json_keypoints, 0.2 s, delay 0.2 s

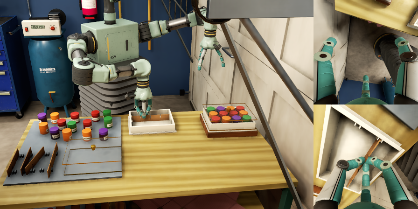R 448 -89 42, 7 -4 -100, -84 54 -8, 0, tips 0 -10 146, 6 4 146, -6 4 146. L 490 307 234, 0 0 -100, 22 -98 0, 142, tips 0 82 147, 71 -41 147, -71 -41 147. Base. Camera 1525 -884 769, -69 56 -45, 63 78 0
{"right": {"points": [439.5, -84.9, 161.2, 456.1, -94.6, 42.3, 439.3, -83.9, 40.7], "thumb": [0.0, -9.7, 146.2], "index": [5.8, 4.1, 145.9], "middle": [-5.9, 4.1, 145.7]}, "left": {"points": [490.4, 307.4, 354.5, 507.5, 228.0, 234.6, 472.5, 386.3, 234.4], "thumb": [0.0, 82.0, 146.6], "index": [71.1, -41.0, 146.5], "middle": [-71.1, -41.1, 146.5]}, "base": [0.0, 0.0, 0.000]}

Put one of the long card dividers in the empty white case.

{"right": {"points": [439.5, -85.0, 160.3, 467.6, -102.1, 42.4, 427.7, -76.6, 38.8], "thumb": [0.0, -22.9, 146.9], "index": [20.5, 11.6, 146.5], "middle": [-18.0, 10.2, 146.6]}, "left": {"points": [490.4, 307.6, 354.4, 507.6, 228.1, 234.6, 472.6, 386.4, 234.3]}, "base": [0.1, 0.0, 0.000]}
